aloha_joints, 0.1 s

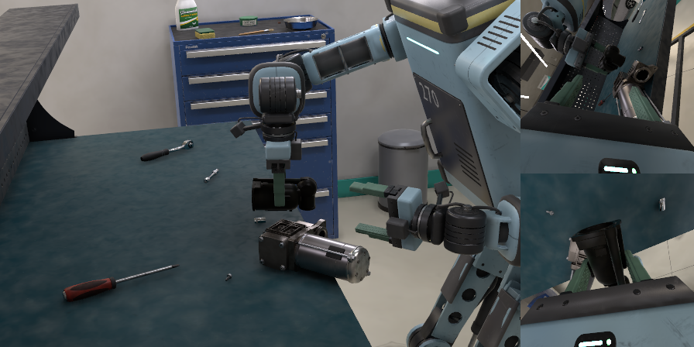R joints 89 16 -79 101 -109 99 93, 431 -24 130, 2 -1 -100, -21 -98 1, 59. L joints -23 4 -3 136 -94 40 -160, 298 101 133, 71 -70 0, -15 -16 -98, 85. Torso joints 467. Base. Camera 662 1385 697, -13 -93 -34, -99 15 -5
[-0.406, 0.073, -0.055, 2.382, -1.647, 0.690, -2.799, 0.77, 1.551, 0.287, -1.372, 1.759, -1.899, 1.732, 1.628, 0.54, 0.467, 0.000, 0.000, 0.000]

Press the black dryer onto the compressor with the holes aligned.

[-0.418, 0.067, -0.086, 2.381, -1.660, 0.681, -2.883, 0.77, 1.543, 0.282, -1.366, 1.783, -1.901, 1.748, 1.722, 0.45, 0.467, 0.000, 0.000, 0.000]
